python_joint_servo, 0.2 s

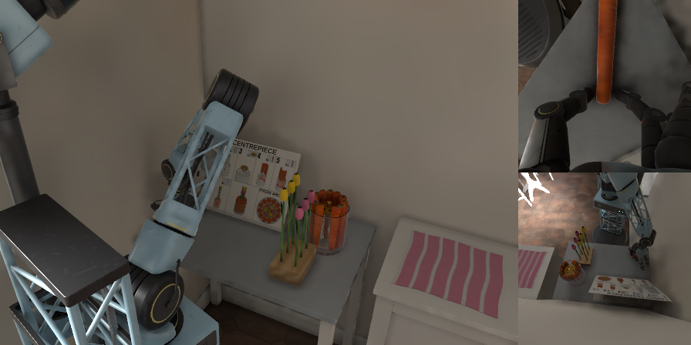R joints -9 45 43 117 -52 39 29, 472 398 764, 0 0 -100, 51 86 0, 35, tips 0 -30 176, 30 125 156, 0 28 178, -30 124 157. Torso joints 415. Base. Camera -316 -678 1806, 64 57 -51, 68 -74 2
arm.servo_j([-0.165, 0.788, 0.758, 2.051, -0.899, 0.673, 0.499])
arm.gripper.move(0.035)
arm.move_thumb(0.000, -0.030, 0.176)
arm.move_index(0.030, 0.125, 0.156)
arm.move_middle(0.000, 0.028, 0.178)
arm.move_ring(-0.030, 0.124, 0.157)
torso.move(0.415)
base.move(0.000, 0.000, 0.000)

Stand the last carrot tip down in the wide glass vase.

arm.servo_j([-0.170, 0.791, 0.751, 2.052, -0.907, 0.664, 0.506])
arm.gripper.move(0.036)
